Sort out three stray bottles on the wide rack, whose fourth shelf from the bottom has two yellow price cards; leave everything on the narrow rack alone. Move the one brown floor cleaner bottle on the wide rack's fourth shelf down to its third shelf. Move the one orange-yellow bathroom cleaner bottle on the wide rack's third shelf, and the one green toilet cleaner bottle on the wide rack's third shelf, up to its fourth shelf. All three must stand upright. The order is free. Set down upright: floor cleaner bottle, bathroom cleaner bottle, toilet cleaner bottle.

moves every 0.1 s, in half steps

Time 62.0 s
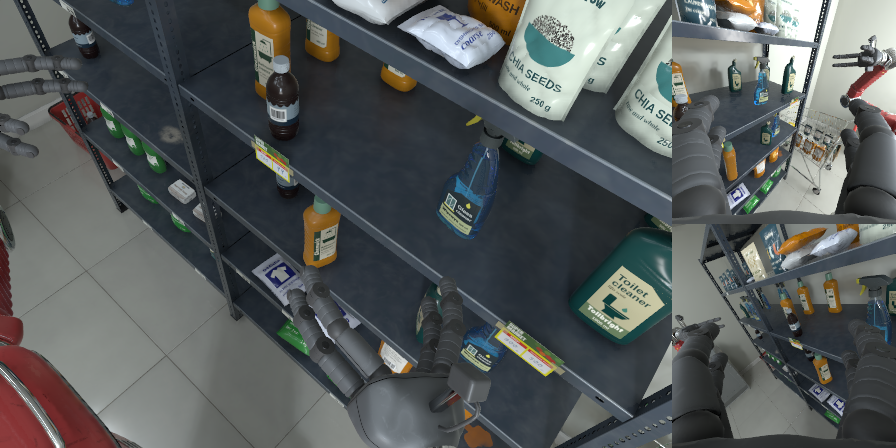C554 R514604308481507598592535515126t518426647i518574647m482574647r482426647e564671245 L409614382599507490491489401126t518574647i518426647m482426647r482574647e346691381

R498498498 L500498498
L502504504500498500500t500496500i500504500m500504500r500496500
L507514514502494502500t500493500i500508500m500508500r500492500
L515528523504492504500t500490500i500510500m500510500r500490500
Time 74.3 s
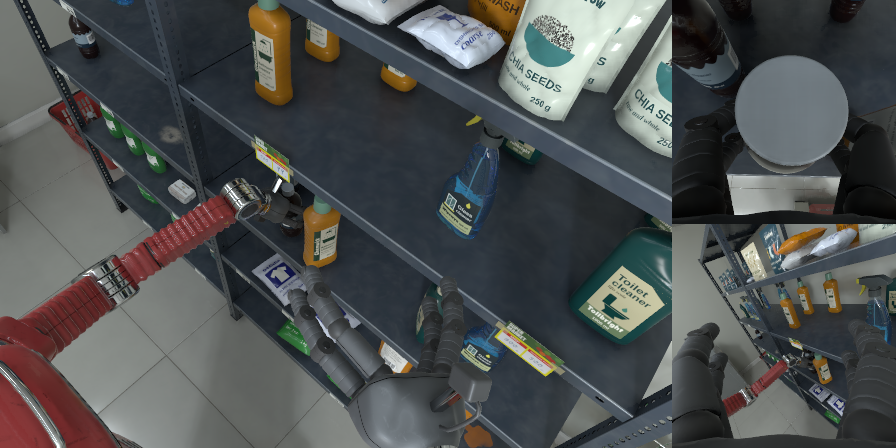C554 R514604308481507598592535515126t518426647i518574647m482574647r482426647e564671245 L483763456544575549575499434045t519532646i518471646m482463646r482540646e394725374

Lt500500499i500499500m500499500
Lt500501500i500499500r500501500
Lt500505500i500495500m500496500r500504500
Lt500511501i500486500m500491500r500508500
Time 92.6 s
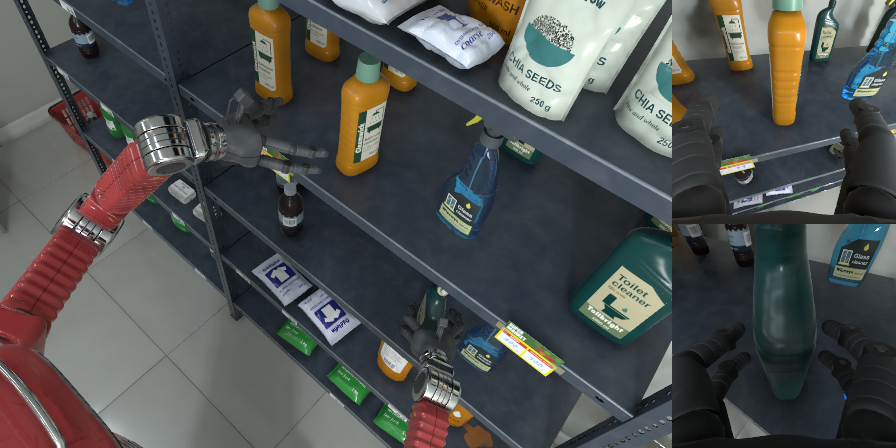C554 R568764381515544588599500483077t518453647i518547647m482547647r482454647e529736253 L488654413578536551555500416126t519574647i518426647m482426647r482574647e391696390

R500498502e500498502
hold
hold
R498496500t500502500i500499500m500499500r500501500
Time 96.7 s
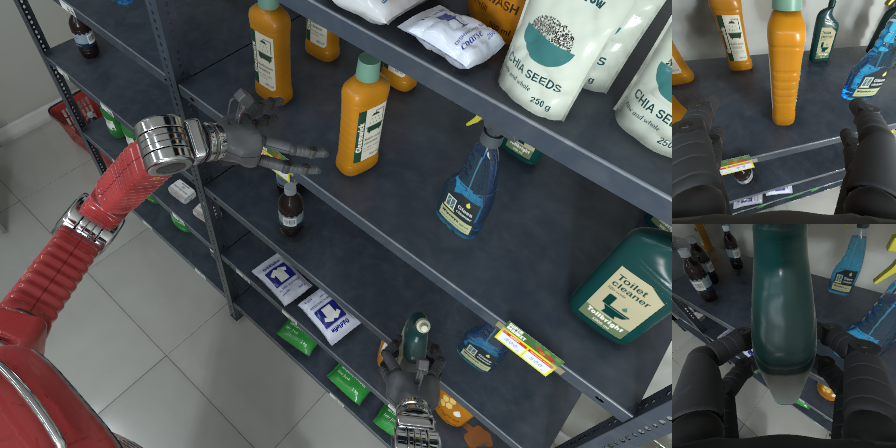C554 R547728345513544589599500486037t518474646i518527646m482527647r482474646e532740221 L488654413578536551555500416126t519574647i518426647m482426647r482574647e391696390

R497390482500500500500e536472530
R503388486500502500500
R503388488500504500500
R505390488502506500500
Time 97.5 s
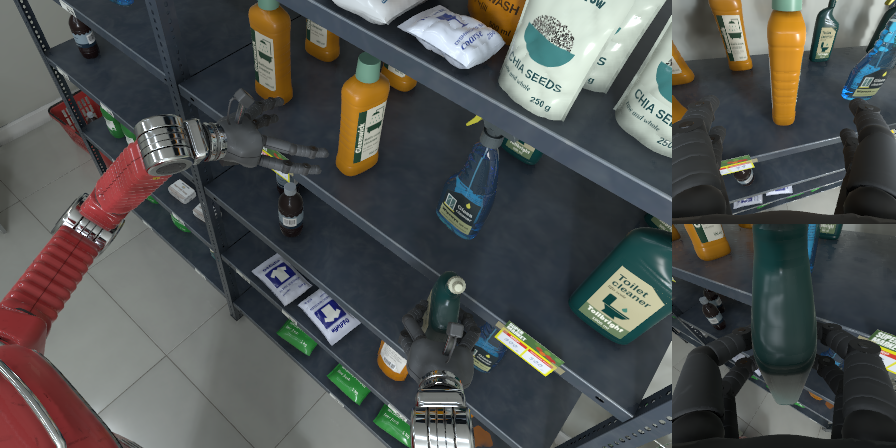C554 R551681341519544588598500479037t518474646i518527646m482527647r482474646e549720240 L489654413578536551555500416126t519574647i518426647m482426647r482574647e391696390

R531400510500510500500e531432554
R543408519502512498500e525434551
R552428527502512498500e515446543
R562446536502514500500
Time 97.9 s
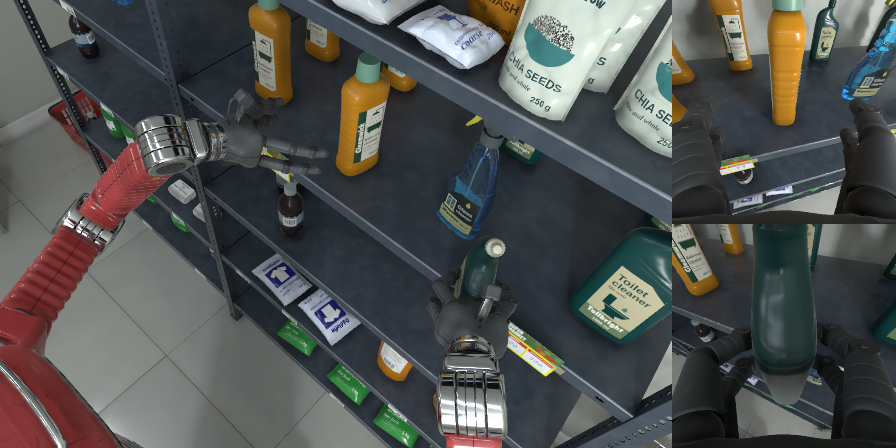C554 R561663345526544586596500471037t518474646i518527646m482527647r482474646e554706252 L488654413578536551555500416126t519574647i518426647m482426647r482574647e391696390

R571466546500516500500
R578486553500516500500
R574500559502514498500e492482535
R562510560502510498500
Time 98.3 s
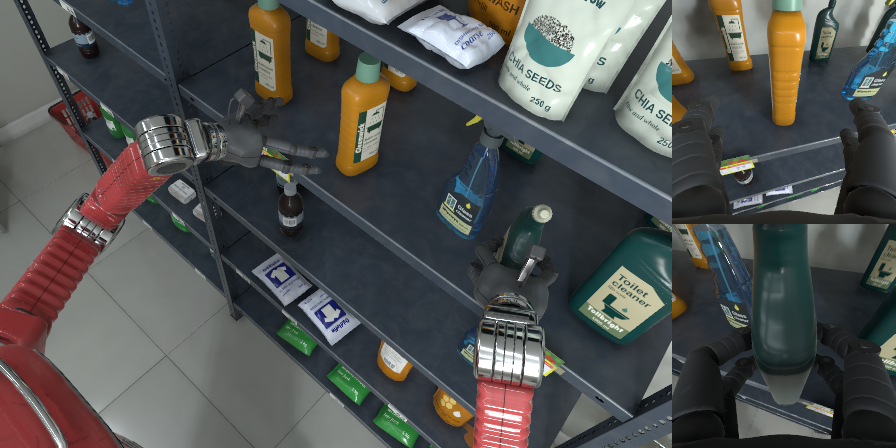C554 R577660357535545582592500460037t518474646i518527646m482527647r482474646e555699259 L489654413578536551555500416126t519574647i518426647m482426647r482574647e391696390

R552514561502508498500
R537520550
R525524541
R516526527
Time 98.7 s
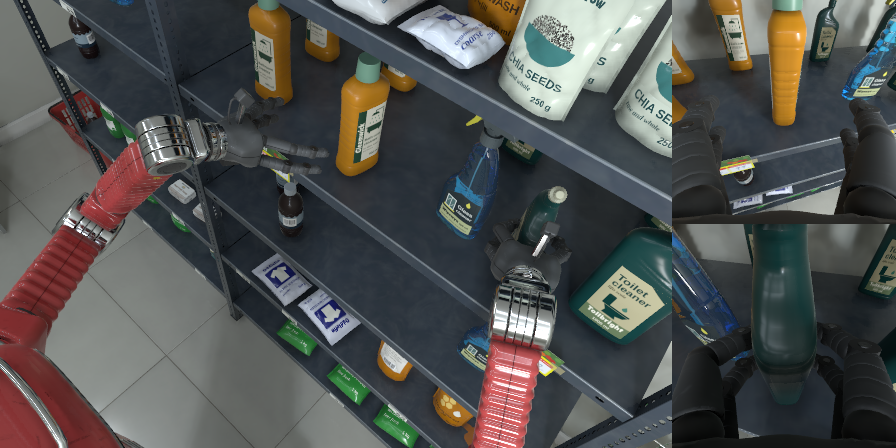C554 R587665369538544581590500457037t518474646i518527646m482527647r482474646e553697264 L489654413578536551555500416126t519574647i518426647m482426647r482574647e391696390

R507528516
R500522504
R496510498e492516503
R496502496500502500500e494510504
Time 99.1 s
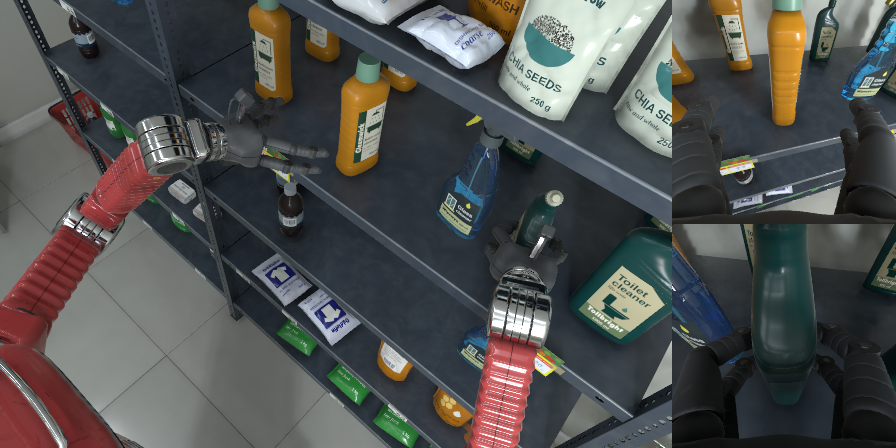C554 R589671371539544581590500457037t518474646i518527646m482527647r482474646e551700265 L489654413578536551555500416126t519574647i518426647m482426647r482574647e391696390

hold
hold
hold
R498502498t500511496i500484495m500483495r500515495
R498504498t500504499i500494499m500494499r500505499
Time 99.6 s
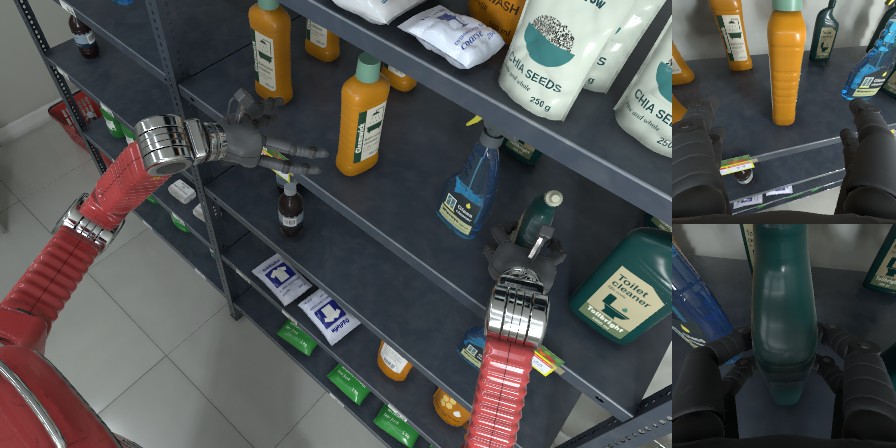C554 R588671371539544581590500456038t519473646i518527646m482527647r482474646e551700265 L488654413578536551555500416126t519574647i518426647m482426647r482574647e391696390

Rt500499500i500501500m500501500r500499500
hold
hold
Rt500499500i500500499m500500499r500499500
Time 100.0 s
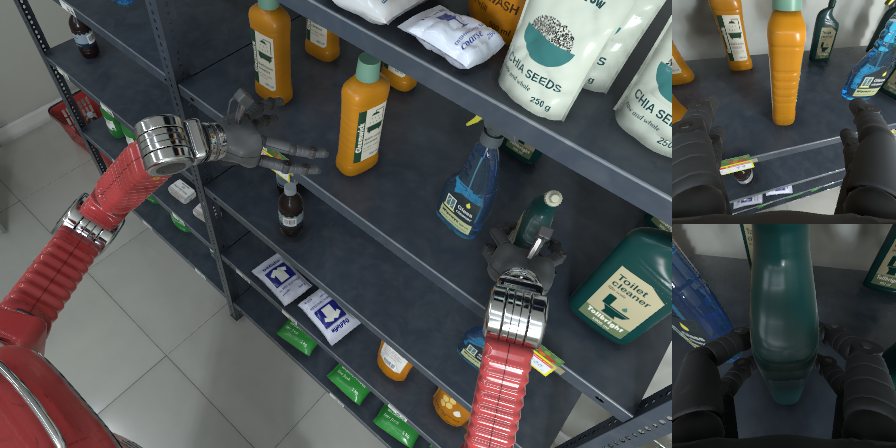C554 R588671371539544581590500456042t519472647i518529647m482530647r482472647e551700265 L488654413578536551555500416126t519574647i518426647m482426647r482574647e391696390

Ri500501500m500501500
R493498486t500495500i500504500m500504500r500495500
R486496471t500492500i500508500m500508500r500492500
R477492451t500490500i500510500m500510500r500490500
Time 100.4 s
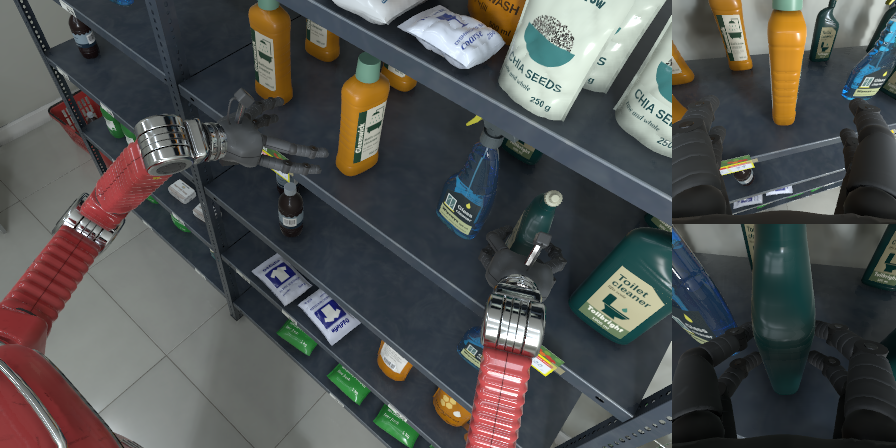C554 R586671367539544581590500456054t519465647i518535646m482535647r482466647e552702263 L488654413578536551555500416126t519574647i518426647m482426647r482574647e391696390

R470490438t500490500i500511500m500511500r500489500
R463486424t500490500i500511500m500511500r500488500e509522455
R456482415t500489500i500511500m500511500r500488500e509520451
R459478416t500489500i500511500m500511500r500488500e511512453
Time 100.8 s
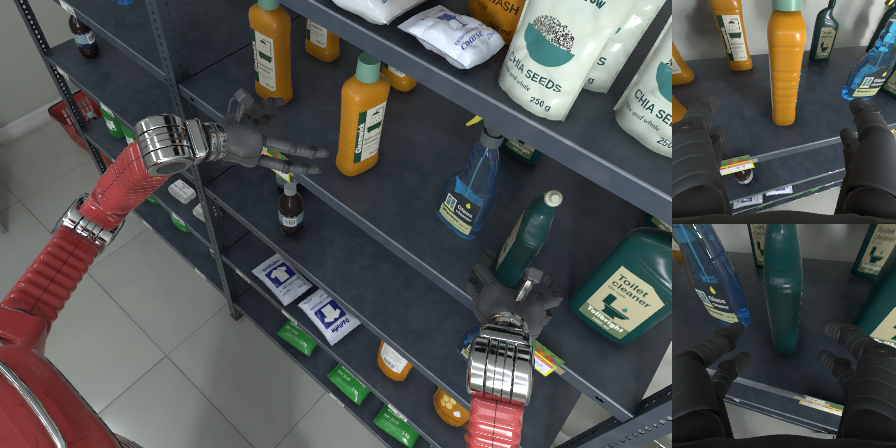C554 R578669350540544581590500456081t519451647i518548647m482548647r482452647e554706253 L488654413578536551555500416126t519574647i518426647m482426647r482574647e391696390

R463478424t500489500i500512500m500511500r500489500e511506459
R472482442t500489500i500512500m500511500r500489500e508502471
R479484457t500489500i500511500m500511500r500489500e505500480
R486490475t500488500i500511500m500511500r500489500
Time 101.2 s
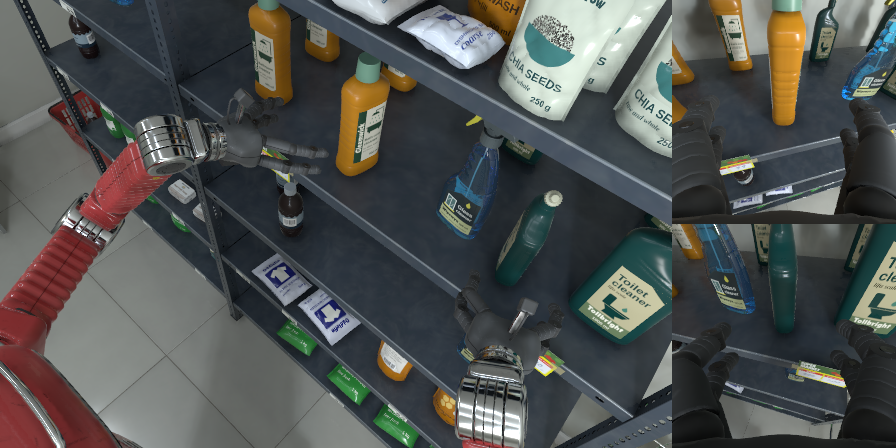C554 R573665339539544581590500456110t519437647i518563647m482562647r482438647e556707246 L488654413578536551555500416126t519574647i518426647m482426647r482574647e391696390

Rt500488500i500511500m500511500r500489500
Rt500491500i500509500m500510500r500490500
R500496500t500496500
Ri500502500m500502500r500498500
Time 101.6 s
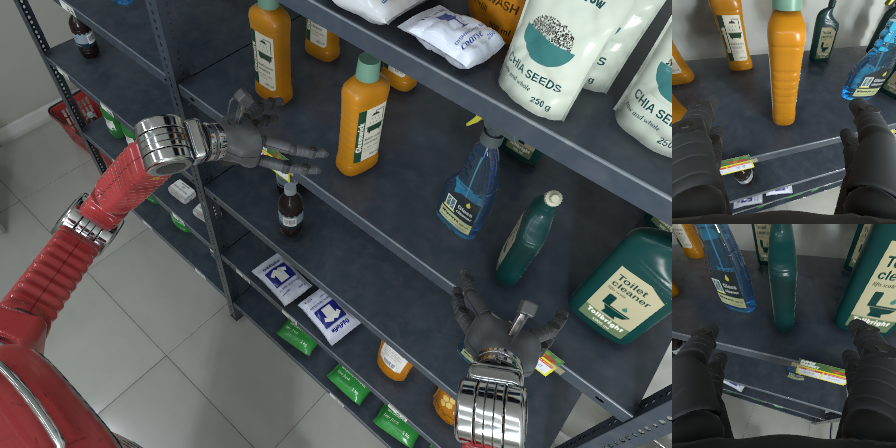C554 R572665339539544581590500456126t519426647i518574647m482574647r482426647e556707245 L488654413578536551555500416126t519574647i518426647m482426647r482574647e391696390

hold
hold
hold
hold
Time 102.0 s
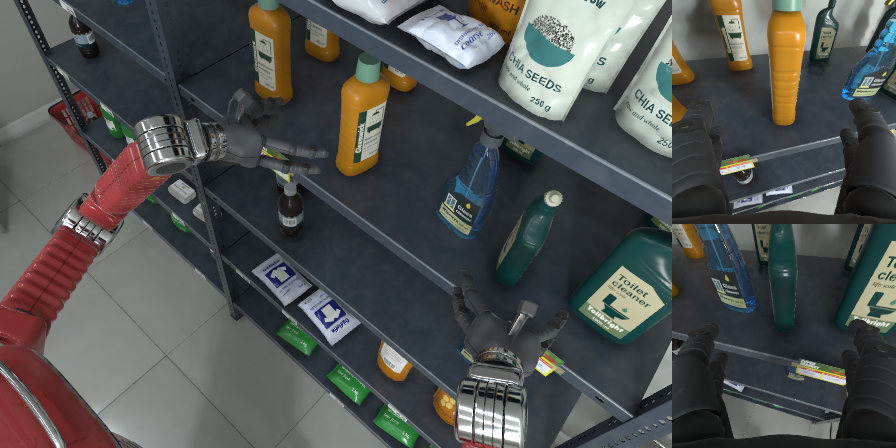C554 R572665339539544581590500456126t519426647i518574647m482574647r482426647e556707245 L488654413578536551555500416126t519574647i518426647m482426647r482574647e391696390

hold
hold
hold
hold
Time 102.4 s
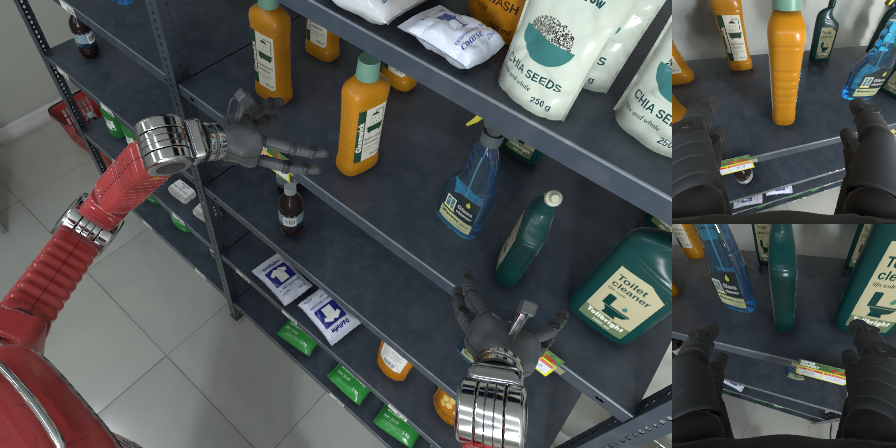C554 R572665339539544581590500456126t519426647i518574647m482574647r482426647e556707245 L488654413578536551555500416126t519574647i518426647m482426647r482574647e391696390

done
